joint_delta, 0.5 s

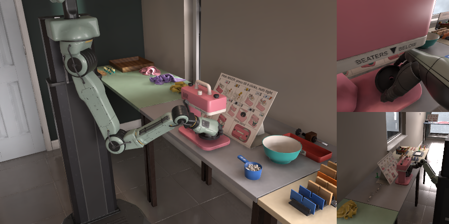R joints -51 13 110 32 -80 21, 309 535 851, -50 41 -76, 64 77 -1, 73, tips 19 -6 149, 20 117 150, 8 54 76, -14 51 67. Torso joints 534. Base. Camera 1423 -300 1549, -81 44 -39, 49 87 -3

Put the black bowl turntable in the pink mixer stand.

R499493490498517496485t500517503i501483502m500500500r500500500
